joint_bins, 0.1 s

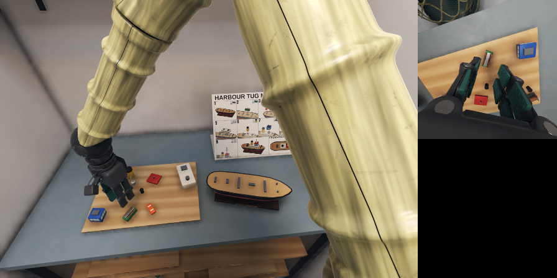R joints 140 -14 47 110 -33 -38 -74, 513 232 126, -1 -1 -100, 54 84 -1, 36. Torso joints 603. Camera 133 -9 660, 76 -8 -65, -11 -99 0

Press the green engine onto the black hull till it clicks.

121 127 127 128 118 131 137 80 130
